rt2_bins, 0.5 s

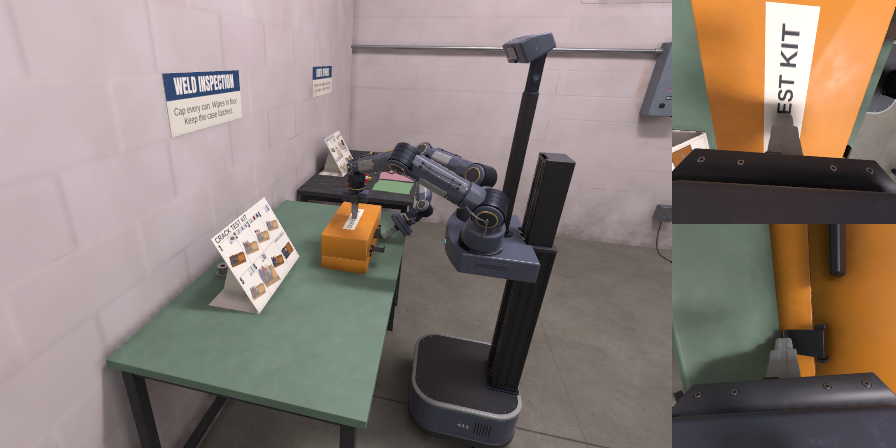R 444 -135 40, 75 24 -62, 64 0 77, 0. L 571 -19 168, 1 0 -100, -100 -1 -1, 0. Base. Camera 263 1494 804, 23 -89 -40, -97 -26 2

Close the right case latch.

0 128 128 129 128 128 128 254 128 128 128 128 128 128 248 128 128 128
